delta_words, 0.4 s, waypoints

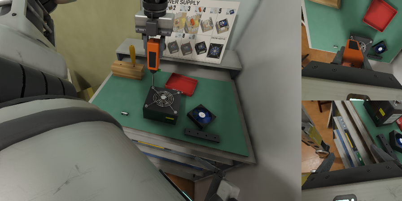R 142 477 53, -43 63 64, 45 -47 76, 110. L 12 229 411, 0 100 0, 97 0 -25, 42. Base. Head 44 51. Camera 507, 0 78 63, 100 0 0

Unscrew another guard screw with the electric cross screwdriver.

R away 1 tipaway 0 L down 9 away 1 tipnear 1 ccw 1 close 10 B500500500 E500500
